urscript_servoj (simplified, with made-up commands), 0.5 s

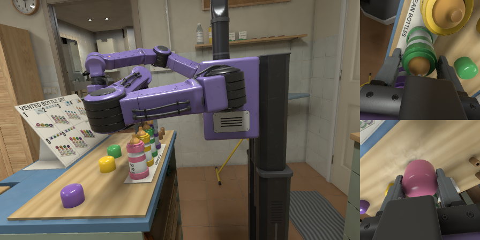R joints 121 18 63 76 91 101 -138, 561 -80 194, 0 0 -100, -42 -91 0, 56. L joints 85 23 101 117 -46 -124 -119, 358 2 119, -1 0 -100, 97 24 0, 65. Torso joints 732. Base. Camera 137 784 344, 10 -97 -23, -99 -8 -8
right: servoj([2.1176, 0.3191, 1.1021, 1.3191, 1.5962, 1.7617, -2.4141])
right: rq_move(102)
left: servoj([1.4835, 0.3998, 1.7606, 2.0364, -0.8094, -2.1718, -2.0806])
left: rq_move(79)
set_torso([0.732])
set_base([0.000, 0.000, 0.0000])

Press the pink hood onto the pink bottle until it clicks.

right: servoj([2.1177, 0.3199, 1.1023, 1.3214, 1.5959, 1.7602, -2.4122])
right: rq_move(130)
left: servoj([1.5035, 0.4018, 1.7658, 2.0382, -0.7864, -2.1754, -2.0804])
left: rq_move(75)
set_base([0.000, 0.000, 0.0001])
